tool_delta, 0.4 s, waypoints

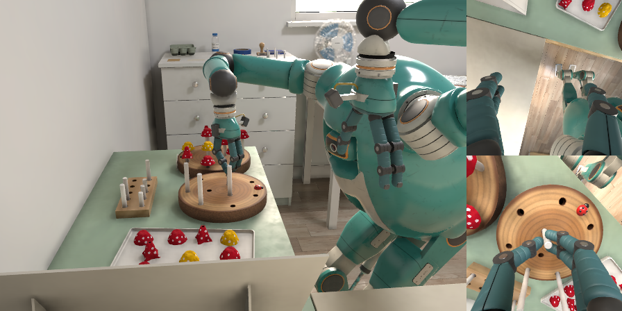R -22 442 1025, 3 100 -2, 71 -4 -71, 1, tips 0 -9 145, 12 9 147, -12 9 146. L 221 265 631, 0 100 0, -27 0 96, 126, tips 0 75 145, 12 -74 147, -12 -74 147. Base. Camera 528, -1 37 93, 100 1 0

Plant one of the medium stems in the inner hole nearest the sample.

R500500499500500500527t500487500i500513499m500513500 B500500500
